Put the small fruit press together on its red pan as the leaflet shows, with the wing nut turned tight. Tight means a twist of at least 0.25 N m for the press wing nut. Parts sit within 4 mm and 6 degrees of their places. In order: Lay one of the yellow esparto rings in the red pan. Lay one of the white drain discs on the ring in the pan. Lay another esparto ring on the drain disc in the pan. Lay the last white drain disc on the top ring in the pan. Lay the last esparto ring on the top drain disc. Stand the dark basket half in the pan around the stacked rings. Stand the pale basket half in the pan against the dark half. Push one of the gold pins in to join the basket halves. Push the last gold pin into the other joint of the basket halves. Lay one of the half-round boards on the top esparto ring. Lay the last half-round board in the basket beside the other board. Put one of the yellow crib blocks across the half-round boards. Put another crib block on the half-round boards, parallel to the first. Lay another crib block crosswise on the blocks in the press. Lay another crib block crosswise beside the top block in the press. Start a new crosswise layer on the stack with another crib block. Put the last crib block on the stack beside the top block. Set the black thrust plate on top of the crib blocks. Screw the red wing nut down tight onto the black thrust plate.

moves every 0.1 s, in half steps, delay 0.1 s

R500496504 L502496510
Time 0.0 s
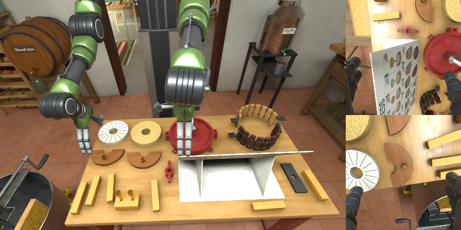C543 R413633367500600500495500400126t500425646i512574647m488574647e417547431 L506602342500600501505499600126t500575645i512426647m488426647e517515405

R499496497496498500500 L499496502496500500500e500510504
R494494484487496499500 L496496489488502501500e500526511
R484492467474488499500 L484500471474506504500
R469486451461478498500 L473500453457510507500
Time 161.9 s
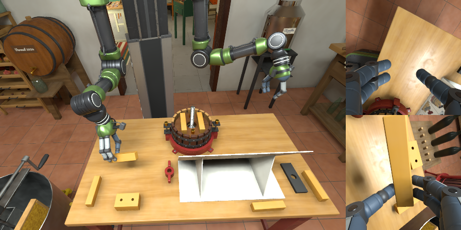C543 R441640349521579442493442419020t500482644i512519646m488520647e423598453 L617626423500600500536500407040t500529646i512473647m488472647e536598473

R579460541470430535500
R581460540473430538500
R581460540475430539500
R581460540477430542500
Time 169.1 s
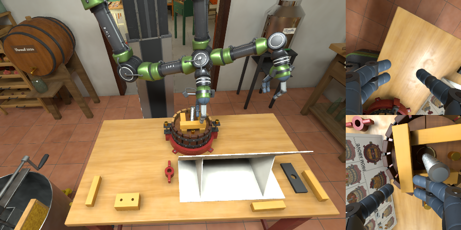C543 R527626389498599484499516599031t500476645i512523646m488524646e448595438 L617626423500600500536500407040t500529646i512473647m488472647e536598473

R489418498500504500500
R486436498500504500500
R484444496499506499500t500496500i500504500m500504500
R476452491499510499500
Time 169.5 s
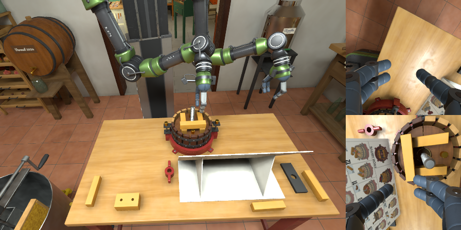C543 R526612388497599484501516599032t500475645i512524646m488524646e451594437 L617626423500600500536500407040t500529646i512473647m488472647e536598473

R463460484497514497500
R437478474498524496500
R411498464497532494500
R391524453496540493500
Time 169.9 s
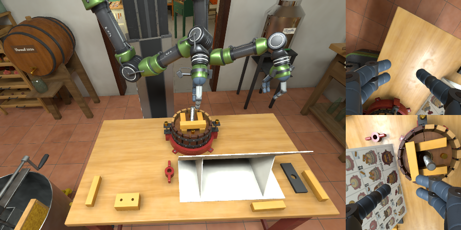C543 R518606385498599483512517598039t500471645i512528646m488528647e448595436 L617626423500600500536500407040t500529646i512473647m488472647e536598473

R378544449494544492500
R375558446494546492500
R375564446493548490500
R376568448493548490500
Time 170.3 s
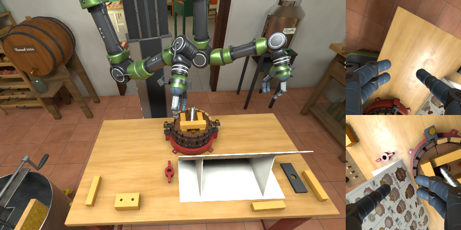C543 R497614375499598481539518590039t500471645i512528646m488528647e433598440 L617626423500600500536500407040t500529646i512473647m488472647e536598473

R375570449494546489500
R375570449494546489500
R375568446494546489500
R375568446494546489500
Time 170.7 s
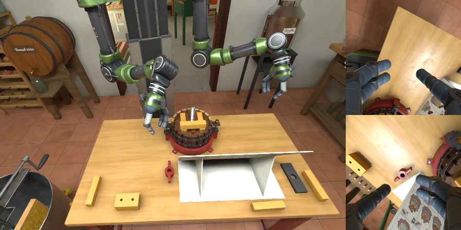C543 R475627365500598478564517575039t500471645i512528646m488528647e423598446 L617626423500600500536500407040t500529646i512473647m488472647e536598473

R375568446494546489500
R376568448494546489500
R378568446494546489500
R376570448494546489500
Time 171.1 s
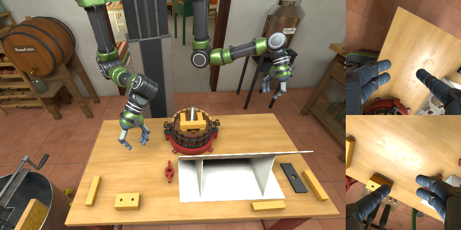C543 R453639355500597475584513553039t500471645i512528646m488528647e420598450 L617626423500600500536500407040t500529646i512473647m488472647e536598473

R375570446494546489500
R376568445495546487500
R378566446495546487500
R384564449495544487500
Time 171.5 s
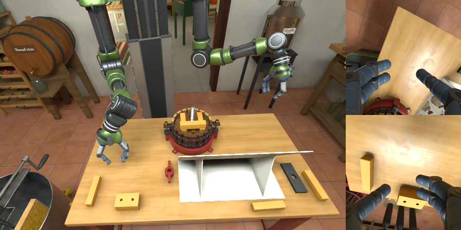C543 R431652346501596473596507527039t500471645i512528646m488528647e423598447 L617626423500600500536500407040t500529646i512473647m488472647e536598473

R394558453494540489500
R417544463494530492500
R444530475497520494500
R471514487499512499500
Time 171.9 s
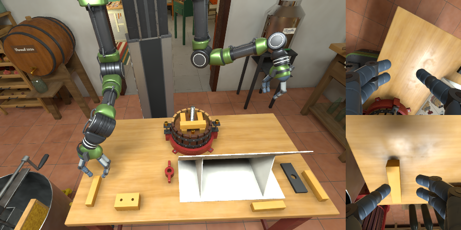C543 R413662338501595470600500504039t500471645i512528646m488528647e424598440 L617626423500600500536500407040t500529646i512473647m488472647e536598473

R488504495
hold
hold
hold
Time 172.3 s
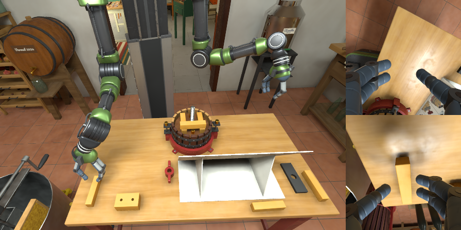C543 R411663337500595470600500500039t500471645i512528646m488528647e424598439 L617626423500600500536500407040t500529646i512473647m488472647e536598473

hold
R500500500
R501500501
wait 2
R499500501
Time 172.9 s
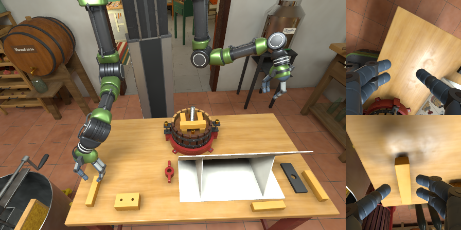C543 R411663337500595470600500501039t500471645i512528646m488528647e424598439 L617626423500600500536500407040t500529646i512473647m488472647e536598473

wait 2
R499510501
R500522503
R500540503
R499548504t500503500i500496500m500496500
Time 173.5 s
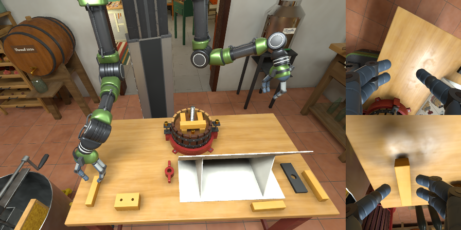C543 R411666337500595470600500501039t500471645i512528646m488528647e424598439 L617626423500600500536500407040t500529646i512473647m488472647e536598473

R499542504t500504500m500495500
R497528503499500499500i500496500m500495500
R499514501t500504500i500496500m500495500
Rt500504500i500496500m500495500
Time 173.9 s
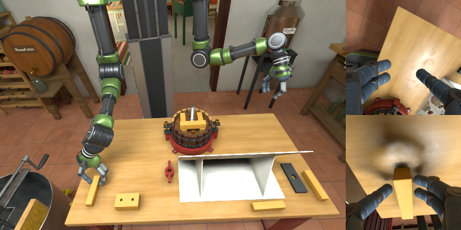C543 R411673337500595470600500501031t500475645i512524646m488523646e424598438 L617626423500600500536500407040t500529646i512473647m488472647e536598473

Ri500496500m500495500
Rt500504500i500496500m500495500
Ri500496500m500499500
R500498500t500499501i500496501m500501500
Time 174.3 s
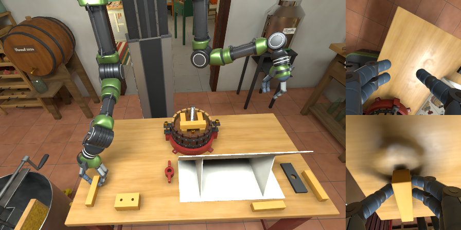C543 R411673337501595469600500501024t500479645i512519647m488519647e424598438 L617626423500600500536500407040t500529646i512473647m488472647e536598473

R500494500t500504498i500497499m500495498
R500488500t500515494i500490496m500486495
R500470503t500525488i500482492m500479492
R504452507500498500500t500527487i500480491m500478491
R518434519501490501500
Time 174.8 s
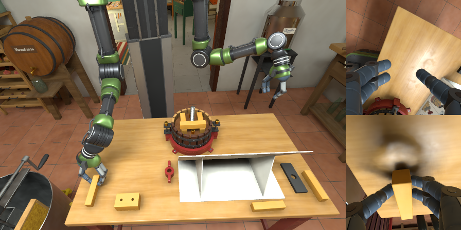C543 R412670337501595469600500501020t500481644i512518646m488518646e424598439 L617626423500600500536500407040t500529646i512473647m488472647e536598473

R535426533503482503500t500525489
R559430555506470503500
R576440574507460504500
R587450592509454503500
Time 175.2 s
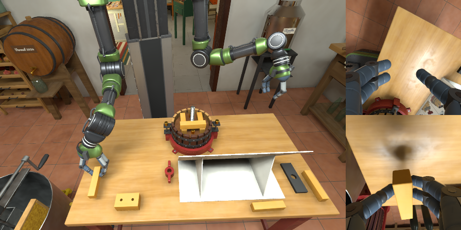C543 R419658344503596472599501514020t500481644i512518646m488518646e423598449 L617626423500600500536500407040t500529646i512473647m488472647e536598473

R590454600507450501500
R586458607507450501500
R582458612506448500500
R576460615506450500500
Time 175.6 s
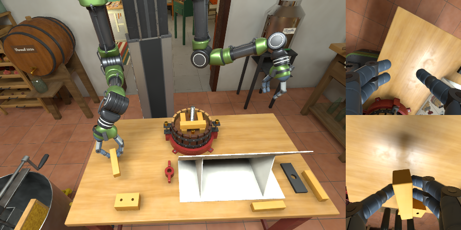C543 R435649362508597478591502542020t500481644i512518646m488518646e416596464 L617626423500600500536500407040t500529646i512473647m488472647e536598473

R575460616504450498500
R574460618503450497500
R572460619504450496500
R576460618504450496500
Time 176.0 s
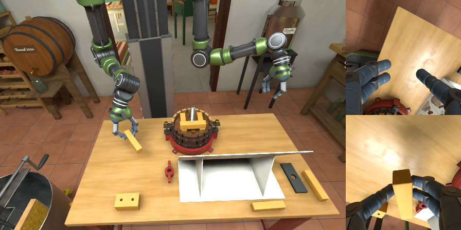C543 R449642382514598483573501568020t500481644i512518646m488518646e401591473 L617626423500600500536500407040t500529646i512473647m488472647e537598473

R580462613503448494500
R590466603501448493500
R600472593501448493500
R615480577501448493500
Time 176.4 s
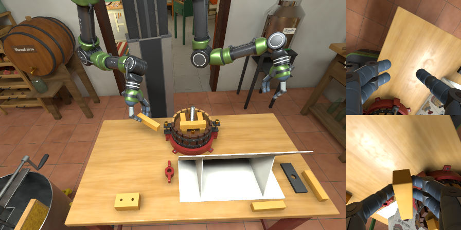C543 R464635402520597489549499587020t500481644i512518646m488518646e386589464 L617626423500600500536500407040t500529646i512473647m488472647e537598473

R627488558501448493500
R636500536500450492500
R641506516498454490500
R633512501497460492500
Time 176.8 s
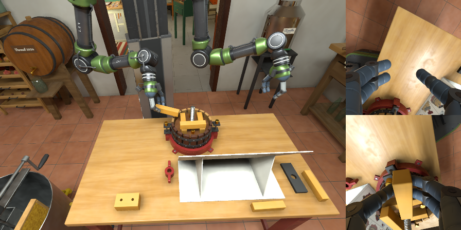C543 R486634411526596496519499598020t500481644i512518646m488518646e395594453 L617626423500600500536500407040t500529646i512473647m488472647e536598473

R621514490498466493500
R593512488498476493500
R565508489500484494500
R532504495498492496500
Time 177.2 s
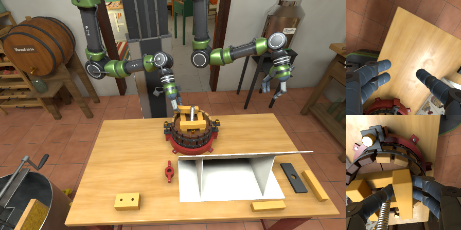C543 R507636410530595501500499600020t500481644i512518646m488518646e408597449 L617626423500600500536500407040t500529646i512473647m488472647e536598473

R513502498
hold
hold
Rt500524490i500479491m500478491
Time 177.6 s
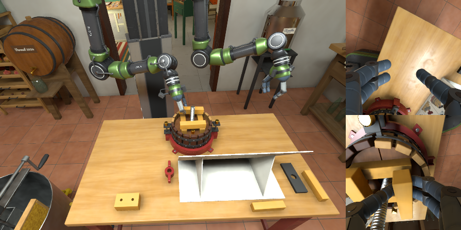C543 R509637410531595501498500600020t500481644i512518646m488518646e410597449 L617626423500600500536500407040t500529646i512473647m488472647e536598473

hold
hold
R496498502
hold
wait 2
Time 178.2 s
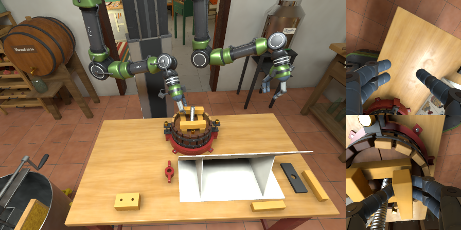C543 R509637409531595501498500600020t500481644i512518646m488518646e409597449 L617626423500600500536500407040t500529646i512473647m488472647e536598473

R497502503501500496500
R497504503503500494500
R496506502504500493500
R497508500504500493500
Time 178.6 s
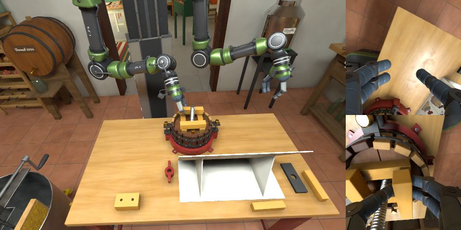C543 R509637410533594502498498600020t500481644i512518646m488518646e408597449 L617626423500600500536500407040t500529646i512473647m488472647e537598473

R497512500
R499516501
R497514503501500499500
R497512503
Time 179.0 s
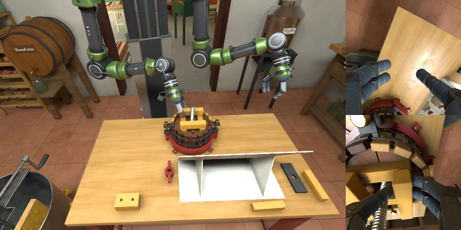C543 R509640410535594504498497600020t500481644i512518646m488518646e407597450 L617626423500600500536500407040t500529646i512473647m488472647e536598473

hold
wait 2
Rt500518493i500484494m500483494
Rt500506498i500494498m500494498
Rt500499500i500501500m500501500
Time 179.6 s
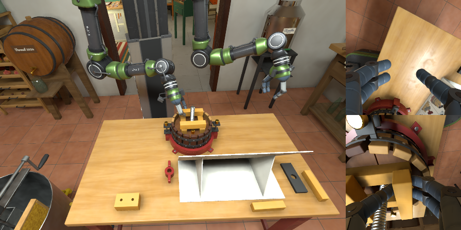C543 R509641410535593504498497600021t500480644i512518646m488518646e407597450 L617626423500600500536500407040t500529646i512473647m488472647e536598473

Rt500498500i500502500m500502500
Rt500497500i500503500m500503500
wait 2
Ri500503500m500503500
R499498501t500499501
R499490501
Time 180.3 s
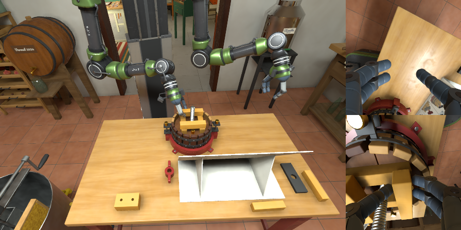C543 R509641410535593504498497600029t500476644i512522646m488523647e407597450 L617626423500600500536500407040t500529646i512473647m488472647e536598473

R499478501t500499501
R499452501
R499428501
R499406501
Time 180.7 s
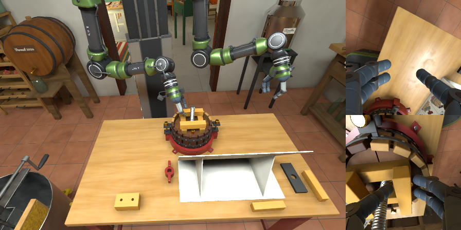C543 R509635410536593504498497600032t500475646i512524646m488524647e408597450 L617626423500600500536500407040t500529646i512473647m488472647e536598473

R499398501
R499410501
R499434501
R499464501
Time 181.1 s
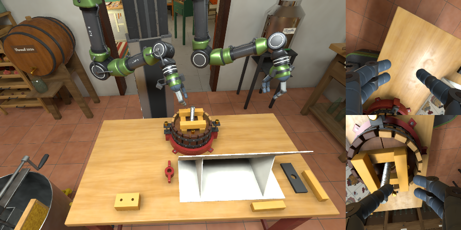C543 R509619410536593504498497600032t500475646i512524646m488524647e412598448 L617626423500600500536500407040t500529646i512473647m488472647e536598473

hold
hold
hold
hold
B500505496
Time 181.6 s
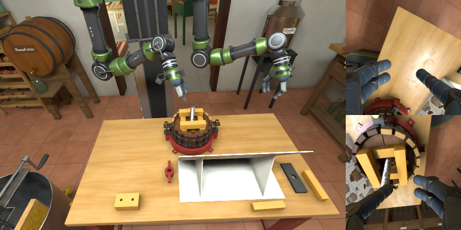C543 R509616410535593504498497600032t500475646i512524646m488524647e413598448 L617626423500600500536500407040t500529646i512473647m488472647e536598473

B500513490
B500522482
B501531475
B501540468
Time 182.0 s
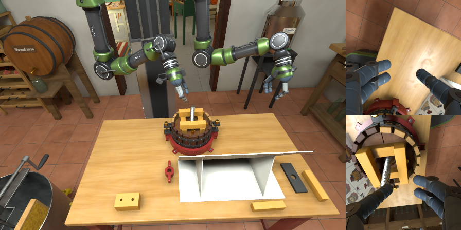C543 R512616410536593503501496600032t500475646i512524646m488524647e420598453 L620625419501600500532500405040t500529646i512473647m488472647e544598472

B501547462
B502553457
B503558453
B503561450
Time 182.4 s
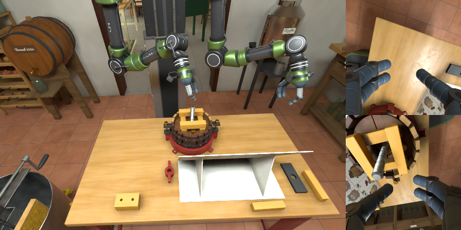C543 R525616410536593498513497599032t500475646i512524646m488524647e439598465 L633625407500600500521500402040t500529646i512473647m488472647e564598467

B503563448
B503564448
B502563448
B502561450
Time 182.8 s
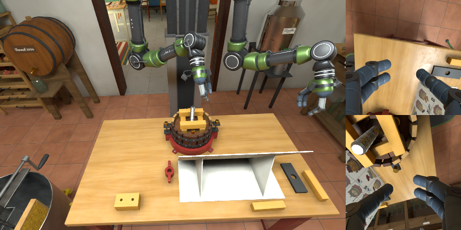C543 R540616409535593493528497596032t500475646i512524646m488524647e463598475 L647626388500600500506500400040t500529646i512473647m488472647e588598459

B502557453
B502553457
B502547462
B502540467
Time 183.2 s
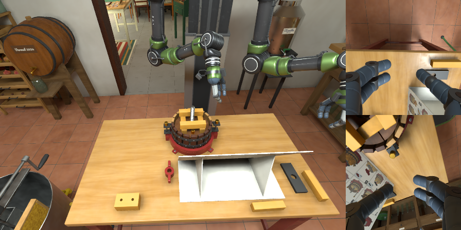C543 R553616405534593488541497591032t500475646i512524646m488524647e485598482 L656626370500600500492500400040t500529646i512473647m488472647e607598449

B501531474
B500523481
B500514489
R495498505
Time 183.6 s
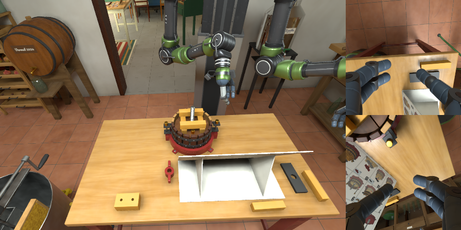C543 R560616402533593486547497588032t500475646i512524646m488524647e495598484 L660626360500600500485500401040t500529646i512473647m488472647e615598443

hold
hold
hold
hold
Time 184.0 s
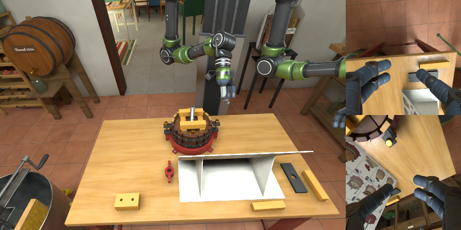C543 R559616402533593486548497588032t500475646i512524646m488524647e495598483 L659625360500600500484500401040t500529646i512473647m488472647e615598443

L498506491
L489514477500498500500
L476526453500494500500
L466538433500492500500
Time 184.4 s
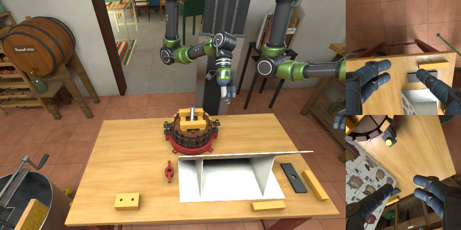C543 R560616402533593486548497588032t500475646i512524646m488524647e496598483 L659627357500600500485500401040t500529646i512472647m488472647e615598442

L460548415500490500500
L458554408498490500500
L458554408498490500500
L460550415498492500500
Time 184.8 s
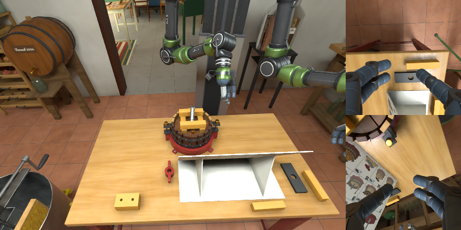C543 R560616402533593486548497588032t500475646i512524646m488524647e496598483 L652636342500600501491501400040t500529646i512472647m488472647e617597434

L468538433498494500500
L477524456498496500500
L489510479
L496504493498498500500
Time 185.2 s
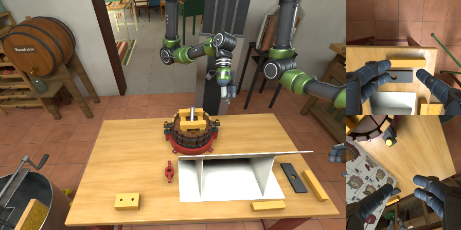C543 R560616402533593486548497588032t500475646i512524646m488524647e496598483 L647643330500600501495501400040t500529646i512472647m488472647e618596428

hold
L500498502
hold
R496500501 L498498501
R483498502502502500500 L491502494499500506500
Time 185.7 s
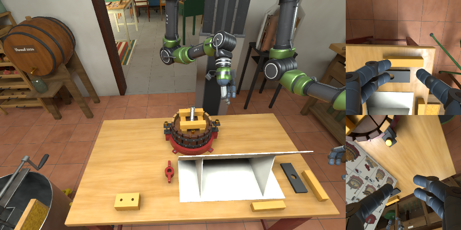C543 R560616402533593486548497588032t500475646i512524646m488524647e496598483 L647644330500600500495500400040t500529646i512472647m488472647e618596428

R465498502503506503500 L481508483499498514500t500499500i500501500m500501500
R432496501505512503500 L463518467498496526500
R402496498507518506500 L446528450499494539500
R375496498511522507500 L428536438499492549500
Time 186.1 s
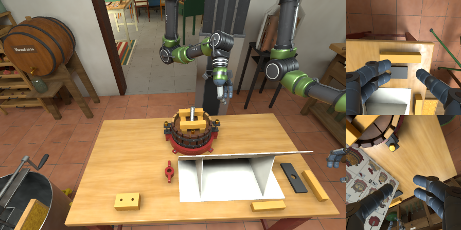C543 R552616402531594487552495586032t500475646i512524646m488524647e494597487 L642646326490599500497499400038t500528646i512473647m488473647e620594423

R363498499512524509500 L421540432500490551500
R355500497512524509500 L417540442499492547500
R352504498512526511500 L418536454499494541500
R352508498510526511500 L420532473499494531500
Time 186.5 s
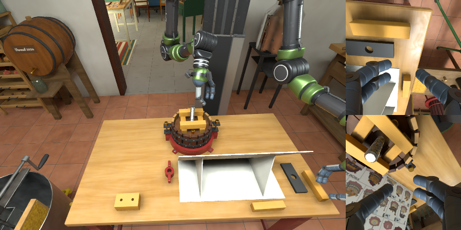C543 R528616401525596490563491577032t500475646i512524646m488524647e497596494 L628653314461592499502500400038t500528646i512473647m488473647e622590413

R352512498510526511500 L421530486499496522500
R352518498509526512500 L421528494498496516500
R353522496509528512500 L424528499499498514500
R353524496509528512500 L430526500499498512500
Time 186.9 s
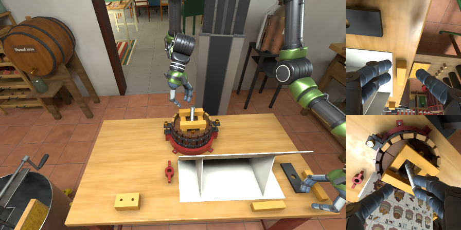C543 R501618400518598493575491565032t500475646i512524646m488524647e503596495 L614659311449586498505500400038t500528646i512473647m488473647e620590411

R353524496509528512500 L439524498500498510500
R353522496507526512500 L453516497498498508500
R355522497507526514500 L467510501
R353522496507526514500 L483504502
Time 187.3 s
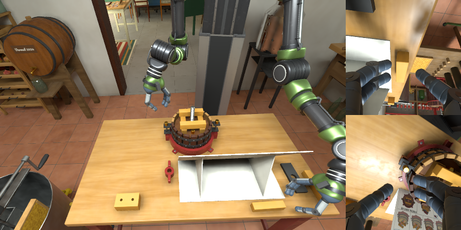C543 R475622399512599496586492551032t500475646i512524646m488524647e507598487 L603663310444582497506500400038t500528646i512473647m488473647e618590410

R355524497507526514500 L493500503500500502500
R361522496507526514500
R375520498505524514500
R404514498504518511500 L500498502
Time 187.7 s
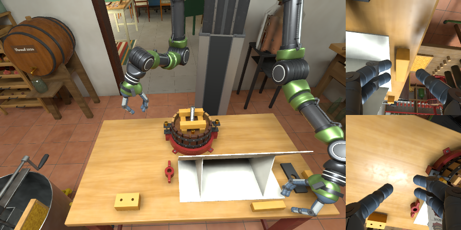C543 R450627399504600499593496536032t500475646i512524646m488524647e503598476 L602663310443582497506500400038t500528646i512473647m488473647e618590410

R434510499503512507500
R465504500501506504500
hold
hold
